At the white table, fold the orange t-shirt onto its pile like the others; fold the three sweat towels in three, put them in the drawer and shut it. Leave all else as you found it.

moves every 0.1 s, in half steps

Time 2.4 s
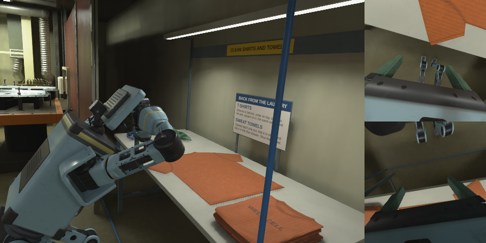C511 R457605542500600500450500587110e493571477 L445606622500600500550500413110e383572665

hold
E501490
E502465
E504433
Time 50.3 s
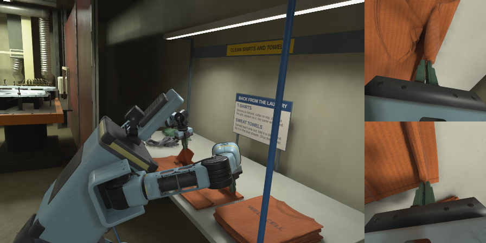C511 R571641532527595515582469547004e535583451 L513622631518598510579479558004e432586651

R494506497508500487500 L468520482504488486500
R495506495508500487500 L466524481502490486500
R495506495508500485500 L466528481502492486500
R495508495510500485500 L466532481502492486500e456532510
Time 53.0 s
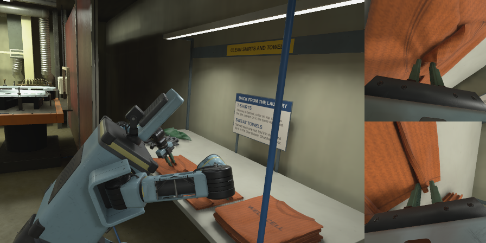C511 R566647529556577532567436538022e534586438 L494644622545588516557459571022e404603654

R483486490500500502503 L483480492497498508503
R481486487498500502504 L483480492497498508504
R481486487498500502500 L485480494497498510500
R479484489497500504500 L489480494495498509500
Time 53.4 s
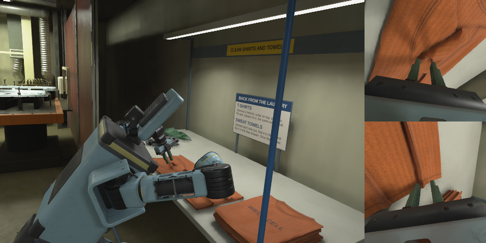C511 R563644527555578531567437539026e533584435 L491640620539591514558463573026e405601654

R479484489499502506500 L494478497495494509500
R479480487499506508505 L496478497493488509504
R478478487500512512500 L503478494491482511500
R476474487500516518500 L511476493491478511503
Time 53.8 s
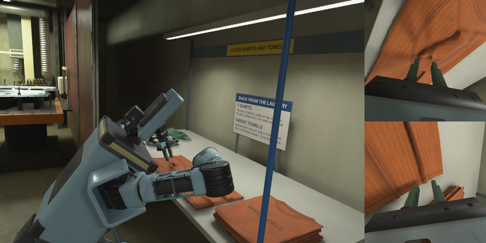C511 R557639524550582528574443535031e532581433 L490634619530595512553473581033e409599655

R475474489499518520500e492474501 L520474488491476511500
R473472490501518520505 L526474485488474513503
R471472490501520520500 L533478482488474513500
R473476490499520520500 L537482481488474513500e562468490
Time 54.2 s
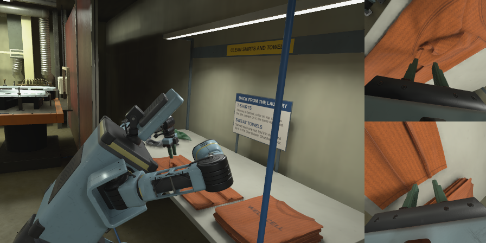C511 R551633522540589522586455523036e531577433 L496629615520598508538484591036e421594654

R473482492499520520500 L539486479489472511500
R472488494501520520504 L543490479489472511504
R472494496501524520500 L549498478491470509500
R472498498500530518503 L557500479495468507500
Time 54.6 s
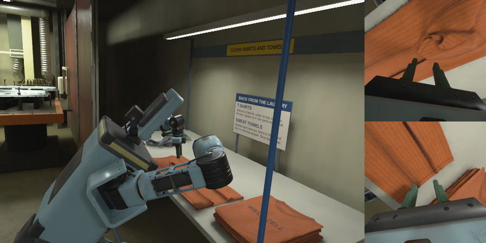C511 R545631521530594517595468507044e530575435 L506627610511599505518494598040e435588651

R469500502498532516500e505502523 L565500480495468505500
R469500506500530516500e505504521 L573500481495470505505
R469502508500530516500e503498525 L580500478495468505500
R468500510500530516504e500492528 L582500476496468503500
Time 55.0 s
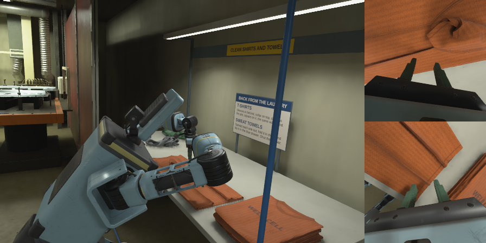C511 R539631522522597510597480484048e531575440 L522627605505600503494498600045e451586644

R468500512500532516500e500492528 L578500474497468504500
R470500514500530516500e501494526 L574500471497470504504
R472502514500530516500 L567500464495470505500
R474502515500530516500 L560502461495470505500
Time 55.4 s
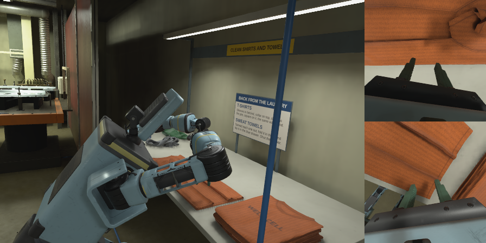C511 R533631525512599506592491462047e531573445 L537627598500600500471500596049e466584634

R476500515498526512500 L550502458498472502500
R480500514499522508503 L542502457500476500500
R482502514497520506500 L538504457500478498500
R482504514497518506500 L538508459500478498500
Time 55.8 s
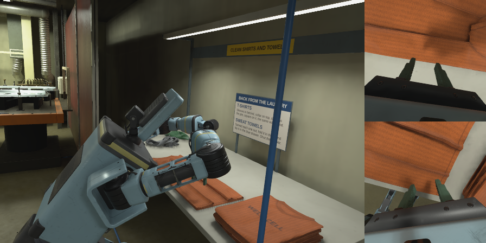C511 R528631528506600503585496448050e531573450 L546628589500600500454500589049e476584624

R482504516499516506500 L536510458500478500500
R484504514499516504500 L534510458500480500500
R484506514497516504500 L532512458500480500500
R484506514497516504500 L530512460500482498500e526498459
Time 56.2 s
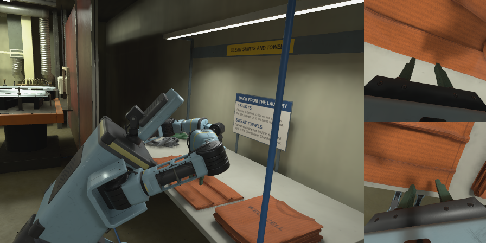C511 R525632532503600501578498438050e531572455 L553630580499600500441500581049e483584614

R486506514499516504500 L527512461500482498500
R488504515499514504500e496492516 L527510463500484500500
R490504515499512504500 L525512465500484500500
R492504513499512504500 L520512470500486500500
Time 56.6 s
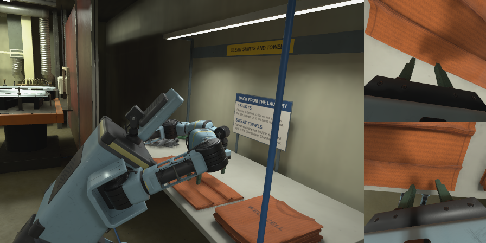C511 R522633535501600500571500430050e530571458 L559633572500600500432500573049e488585605

L510508483
hold
L500498498
hold
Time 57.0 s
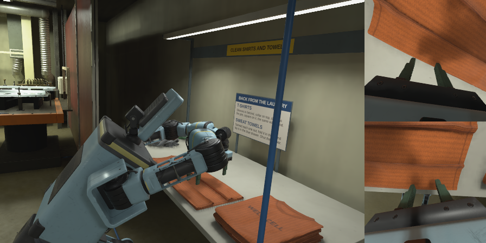C511 R522633535500600500570500428050e530572459 L559634570499600500430500572049e489585603

R500500500 B501500499
B502500490
B504501473
B506501455
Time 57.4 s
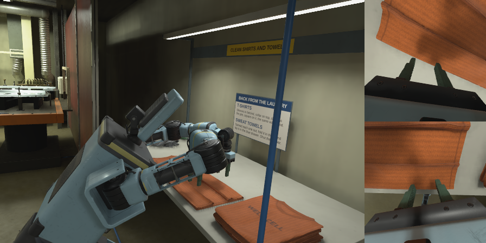C511 R524633530500600500566500425050e529572456 L564633563500600500434500575049e493585601

B508501443
B508500440
B508500445
B506501457
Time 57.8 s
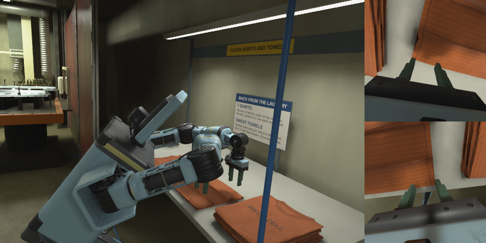C511 R530633512500600500553500415050e523572438 L575633538499600500448500585049e512585587

L500500502 B503501474
hold
hold
hold
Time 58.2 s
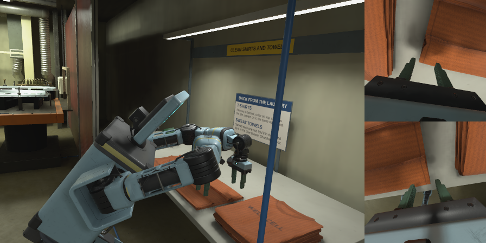C511 R531633509500600500550500413050e520572433 L576633534500600500450500587049e516585582

hold
hold
hold
R498512500502500502500 L500512500502500502500
R498524500504502502500 L500524500504502502500
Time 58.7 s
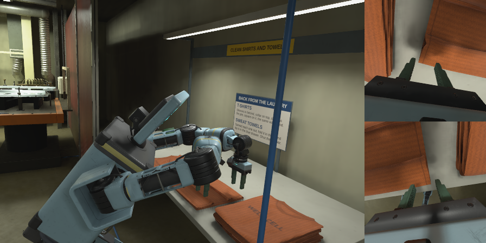C511 R530635509499600501550501413050e520572433 L576635534499600501450499587049e516586582

R500534500504502503500 L500532498506502503500
R498534500506502503500 L498532500506502503500
R498534500506504503500 L498532500506502503500
R498534502506504503500 L498532500506502503500
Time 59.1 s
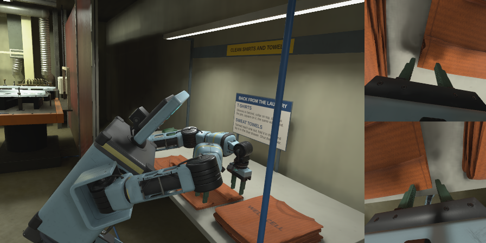C511 R530642509497600505548506412050e522577431 L576642534497600506452493588049e517589580

R498534502506502503500 L498530500506502503500
R498530500506502503500 L498528502506502503500
R500526500 L500524502
R500522500 L500522500
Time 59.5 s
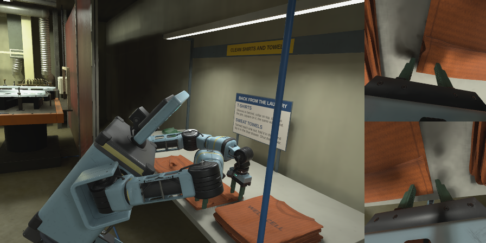C511 R530649509496600509547510412050e523581429 L576648534495599509453489588049e518592578

R498520500 L500520500
R500516500 L500518500
R500512500 L500512498
R500510500 L500508500
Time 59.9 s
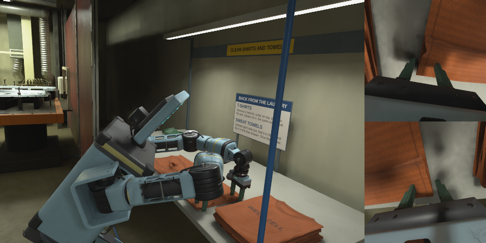C511 R530651509496600509547510412051e524583430 L576650534495599509453490588049e518593578

L500508500
R500508500500500502500
hold
hold
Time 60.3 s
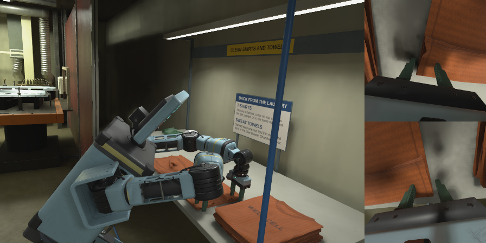C511 R530651509496600508547509412050e524583430 L576650534496600509453490588049e518594579

R498508502502500502494 L498508502502502502495
R498508504502500502488 L498508504502502502489
R495506509 L497506506
R493506511502500502493 L495506511500500500494
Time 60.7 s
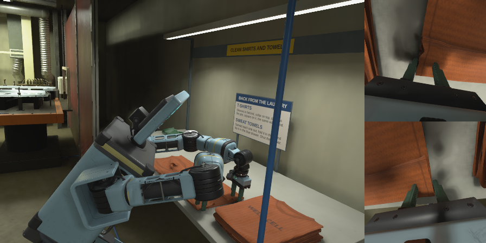C511 R530652510495600509547510412034e524583430 L575651534496600509454490588033e518594579

R493506511 L493506511
R495506509502500500494 L495506511502500502494
R495506509 L497506506
R497506506500500502494 L499506506500500500494
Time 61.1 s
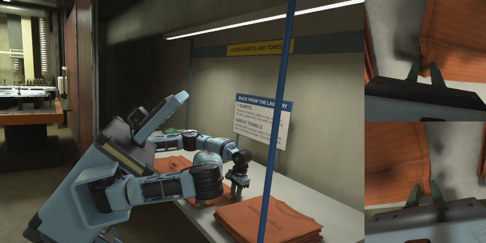C511 R529652511496599509547510412022e524583431 L574651536495599509454490588022e518593581

R497506506 L497506506500500500500
R497506504500500500495 L499506506500500500494
R497506504 L499506506
R498506504498500500494 L499506506500500500494
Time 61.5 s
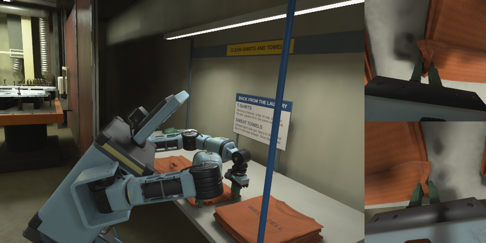C511 R528652512496599510547511412013e524583432 L574650537495599509454490588012e517593582

R497506504 L497506508
R497506504500500502495 L497506506500500500496
R497506506 L499506506
R497508504 L499506506500500502495
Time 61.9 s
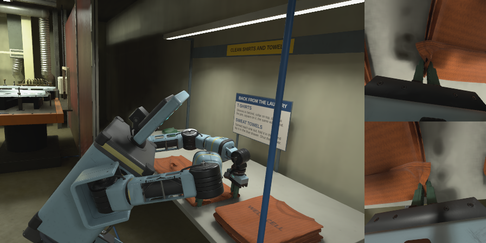C511 R528652514495599510546511412008e524583433 L573650538496599509454490588008e517593584

R497508504498500500500 L497506508500500502495
R497508504e499492508
Re499494510 L499506506
hold
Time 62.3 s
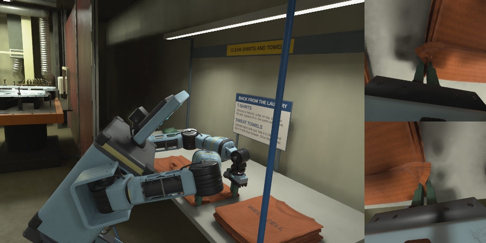C511 R527652514495599509546510412008e524582434 L573650539495599509454490588008e517593585

hold
hold
R500496500498500500500 L500496502498500498500
R500484500496500498500 L500484502496500498500
R498472502494500497500 L498472502496500497500
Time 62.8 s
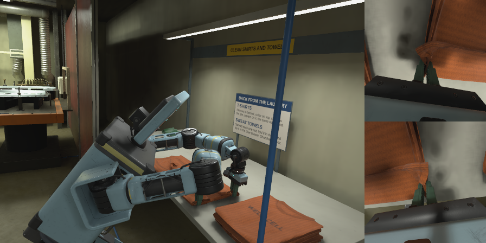C511 R527650514496600508546509412008e524581435 L573649539496600508454491588008e517592586

R497464504494500497500 L496464502494500497500
R497462504494500497500 L497462504494500497500
R499460506494500497500 L497460506494500497500
R495458511 L495458509
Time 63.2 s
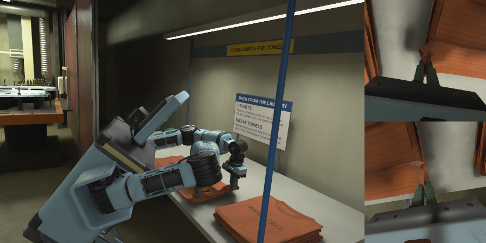C511 R527641516498600503547503412007e522576438 L572640540499600503453497588008e515588590

R492456515498500498500 L494454515498500498500
R488454520498500498500 L490454519
R489452524 L489452524498500500500
R485452528498500500500 L485450528498500500500
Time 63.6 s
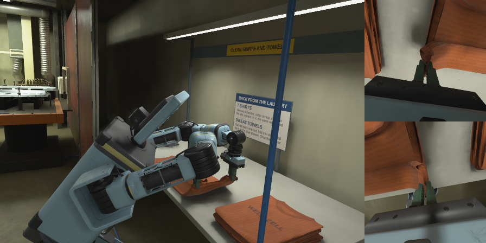C511 R524631520499600502547502412007e521571442 L570630544499600502453498588008e513584594

R483452530498500498500e492482531 L483452530498500498500
R482452532498500498500e496494537 L484452532498500498500
R484454532 L484454532
R484456532498500500500 L484456532498500500500
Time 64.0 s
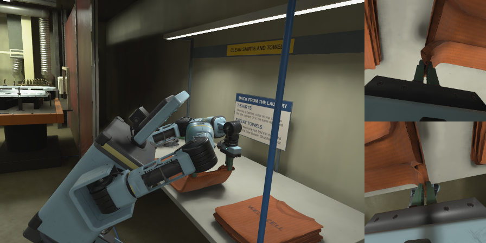C511 R521620527500600500547500412007e519568449 L566619551500600500453500588008e509579601

R484456532 L484456532e477476527
R482460532 L484458534
R482462532 L484460532
R484464532 L484464532
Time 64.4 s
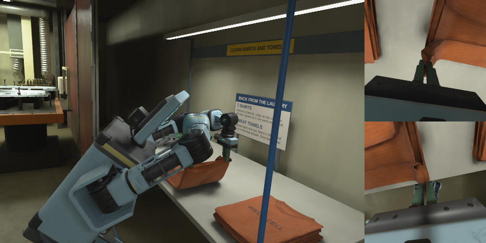C511 R517611534500600500547500412007e516564457 L563610558500600500453500588008e505575606

R484466532 L482464532
R483468530 L483470530
R483470528 L485472528
R485474526 L487474526
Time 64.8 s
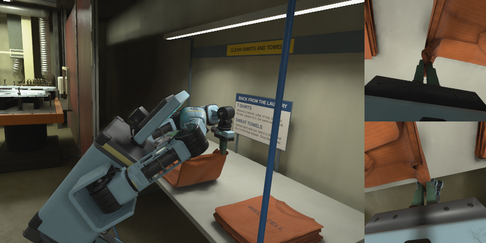C511 R514605541500600500547500412007e513561464 L559604565500600500453500588008e501572611

R487478524 L487476524
R494488515 L492486515
hold
hold
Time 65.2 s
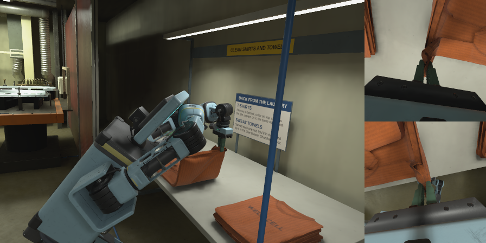C511 R513602543500600500547500412007e511560468 L558601568500600500453500588008e499571613

hold
hold
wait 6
B499502500
B498505500
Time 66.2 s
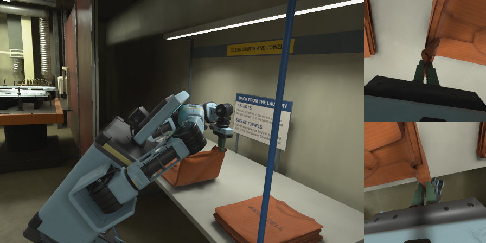C511 R513603543500600500547500412007e511560468 L558601568500600500453500588008e499571613

B496509500
B494514500
B493518500
B491521500
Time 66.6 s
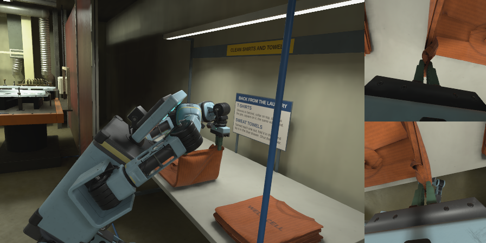C511 R509602550500600500547500412007e508560473 L555601574500600500453500588008e496571618

B490524500
B489527500
B487530500
B486533500
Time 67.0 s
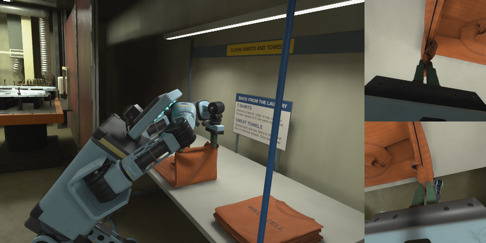C511 R503603561500600500547500412007e502560484 L549602586500600500453500588008e491571629

B486535500
B485536500
B484537500
B484539500
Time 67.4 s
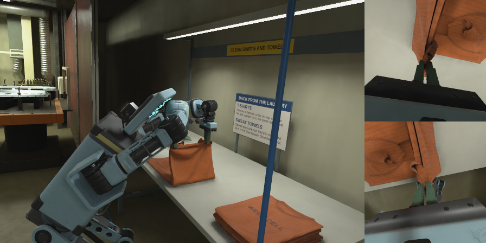C511 R496603577500600500547500412007e495560499 L541601601500600500453500588008e483571644

B484539500
R500500500 B484539500
B484538500
B484537500
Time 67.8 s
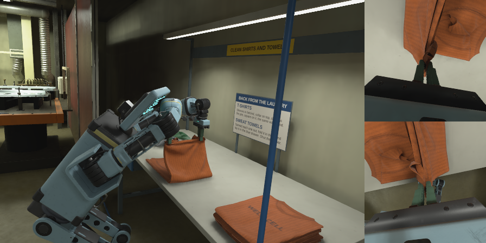C511 R487602593500600500547500412007e487560515 L533601617500600500453500588008e475571660

B485536500
B486534500
B487532500
B488529500
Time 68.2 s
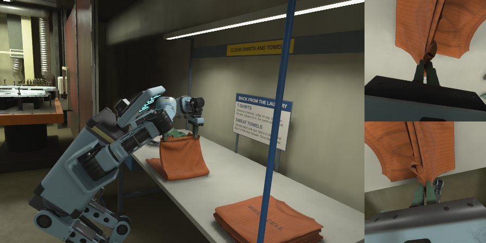C511 R480602607500600500547500412007e479560529 L526601631500600500453500588008e468571675

B489526500
B490523500
B492520500
B493516500
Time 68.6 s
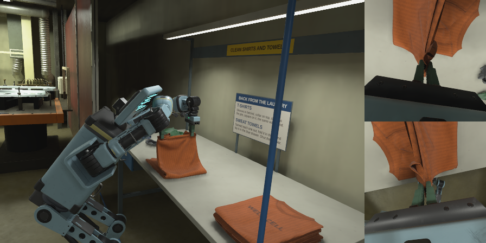C511 R476602616500600500547500412007e474560539 L521601640500600500453500588008e463571685

B495512500
B497508500
B498504500
hold
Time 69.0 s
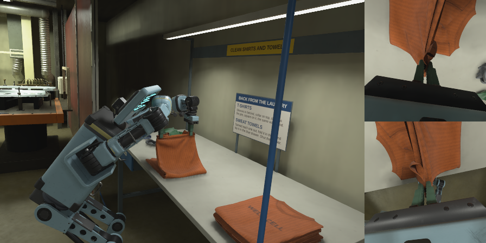C511 R474603619500600500547500412007e472560543 L520602643500600500453500588008e461571688

hold
hold
hold
hold
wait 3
